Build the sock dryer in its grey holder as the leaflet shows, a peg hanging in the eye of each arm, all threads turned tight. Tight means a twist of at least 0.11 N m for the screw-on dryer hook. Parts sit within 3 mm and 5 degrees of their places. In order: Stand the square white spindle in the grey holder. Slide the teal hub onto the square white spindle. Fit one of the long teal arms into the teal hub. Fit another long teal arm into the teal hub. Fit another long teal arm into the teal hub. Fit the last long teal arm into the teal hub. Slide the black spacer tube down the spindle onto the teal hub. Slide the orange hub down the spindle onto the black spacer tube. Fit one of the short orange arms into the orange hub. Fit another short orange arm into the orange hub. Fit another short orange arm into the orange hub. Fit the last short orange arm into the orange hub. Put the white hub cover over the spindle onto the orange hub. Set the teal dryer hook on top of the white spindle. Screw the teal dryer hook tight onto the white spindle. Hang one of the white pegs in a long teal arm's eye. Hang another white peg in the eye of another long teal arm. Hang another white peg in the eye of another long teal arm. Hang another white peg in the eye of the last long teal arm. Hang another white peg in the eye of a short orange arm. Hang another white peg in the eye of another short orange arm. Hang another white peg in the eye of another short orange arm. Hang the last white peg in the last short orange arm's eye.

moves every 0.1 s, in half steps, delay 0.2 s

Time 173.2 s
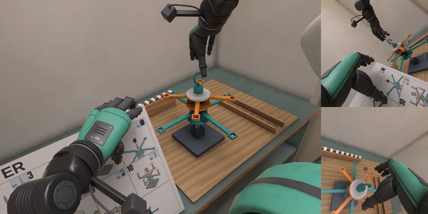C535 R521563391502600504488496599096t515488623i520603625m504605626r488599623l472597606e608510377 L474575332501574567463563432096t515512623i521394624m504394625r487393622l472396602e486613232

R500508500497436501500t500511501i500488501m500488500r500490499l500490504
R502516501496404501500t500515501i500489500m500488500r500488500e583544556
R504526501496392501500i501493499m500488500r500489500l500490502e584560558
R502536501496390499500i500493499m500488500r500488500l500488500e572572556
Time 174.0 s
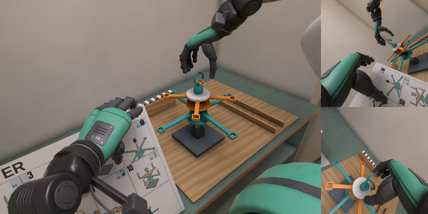C535 R521572391501600501409500541064t515505624i521584625m504583625r488581622l472578609e628530393 L474575332501574567463563432096t515512623i521394624m504394625r487393622l472396602e486613232

R499542502497390501500t500510500i500495500m500495500r500496500e475576532
R500534500497390501500t500501500e452564525
R500524500498390499500t500504499i500495499m501496499e432552516
R500514500498390499500t500502500i500498500m500499500e416538507
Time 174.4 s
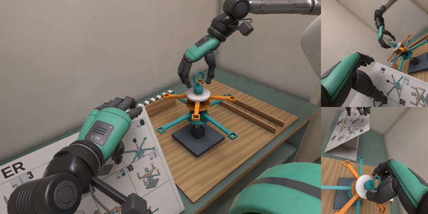C535 R521580391501600500406501467042t515518624i521575625m504574625r488575622l472576609e623544400 L474575332501574567463563432096t515512623i521394624m504394625r487393622l472396602e486613232

R501506498498388499500t500505500i500498500m500499500e403524497
R501502498498388499500t500501500i500501500m500501500
R501500498500388500500m500501500
R501500498500400500500e400502471
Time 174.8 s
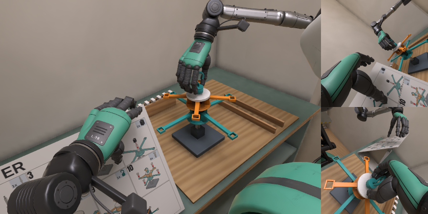C535 R521583391500600500455500411036t515521624i521572625m504572625r488573622l472576609e606550400 L474575332501574567463563431096t515512623i521394624m504394625r487393622l472396602e486613232

R501500498501418498500
R501498498501432498500e437482468
R501500498501440496500e449456461
R502498501503460499500e467450471
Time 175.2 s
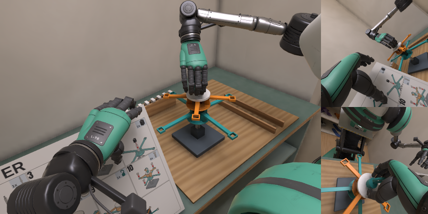C535 R521583391500600499518499402038t515521624i521573625m504573625r488573622l472576609e589550394 L474575332501574567463563432096t515512623i521394624m504394625r487393622l472396602e486613232

hold
hold
hold
hold
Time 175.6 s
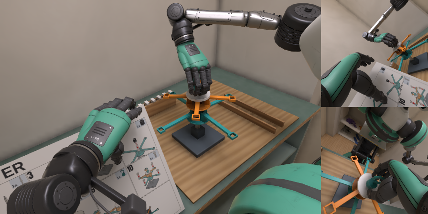C535 R521583391500600500540500408038t515521624i521573625m504573625r488573622l472576609e586544390 L474575332501574567463563432096t515512623i521394624m504394625r487393622l472396602e486613232

hold
R502498501t500501500i500499500m500498500r500498500l500498500
R504496501t500504500i500496500m500495500r500495500l500495500
R506496502500502500500r500495500
